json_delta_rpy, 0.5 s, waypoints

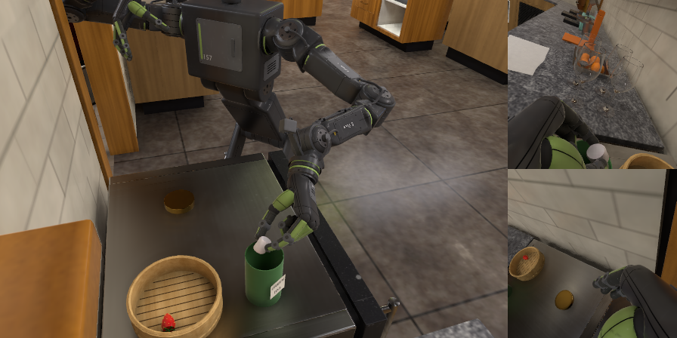R 351 -51 342, 8 78 -62, 86 -37 -36, 96, tips 15 -12 123, 21 106 124, 4 106 125, -13 107 122, -28 104 102. L 643 452 144, 73 -42 -54, -49 -87 0, 7, tips 16 -32 123, 15 -62 125, 6 -45 63, -10 -42 56, -22 -42 51. Camera 1049 650 640, -70 -39 -60, -48 87 0

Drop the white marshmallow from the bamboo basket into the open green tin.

{"right": {"position": {"x": 0.0, "y": -0.8, "z": -0.2}, "rotation": {"roll": 0.1, "pitch": 0.0, "yaw": 0.0}}, "left": {"position": {"x": -1.2, "y": 2.5, "z": -1.6}, "rotation": {"roll": -0.2, "pitch": 0.0, "yaw": 0.1}, "grip": 0.00, "thumb": {"thumb_x": 0.0, "thumb_y": -7.0, "thumb_z": -1.0}, "index": {"index_x": 1.0, "index_y": 8.0, "index_z": -2.0}, "middle": {"middle_x": -0.1, "middle_y": 0.3, "middle_z": 0.4}, "ring": {"ring_x": 0.0, "ring_y": -1.0, "ring_z": 0.0}, "little": {"little_x": 0.3, "little_y": 0.0, "little_z": -0.1}}}
